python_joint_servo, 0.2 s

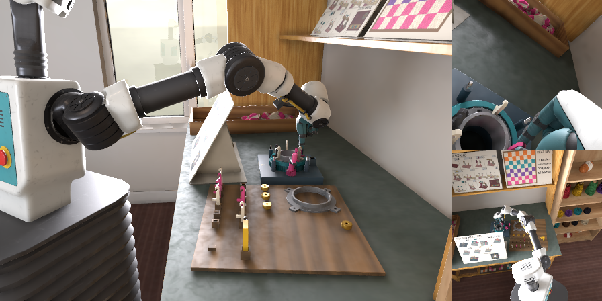R joints -52 137 58 25 39 98, 651 -456 103, 5 1 -100, 92 38 5, 0, tips 15 38 124, 16 54 126, 6 45 63, -10 43 56, -22 42 51. Torso joints 237. Base. Camera -401 -764 477, 81 47 -34, 50 -87 -2
arm.servo_j([-0.915, 2.394, 1.006, 0.429, 0.677, 1.714])
arm.gripper.move(0.000)
arm.move_thumb(0.015, 0.038, 0.124)
arm.move_index(0.016, 0.054, 0.126)
arm.move_middle(0.006, 0.045, 0.063)
arm.move_ring(-0.010, 0.043, 0.056)
arm.move_little(-0.022, 0.042, 0.051)
torso.move(0.237)
base.move(0.000, 0.000, 0.000)

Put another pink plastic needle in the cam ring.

arm.servo_j([-0.917, 2.394, 1.005, 0.430, 0.677, 1.712])
arm.gripper.move(0.001)
arm.move_thumb(0.015, 0.034, 0.124)
arm.move_index(0.015, 0.058, 0.126)
arm.move_ring(-0.011, 0.043, 0.056)
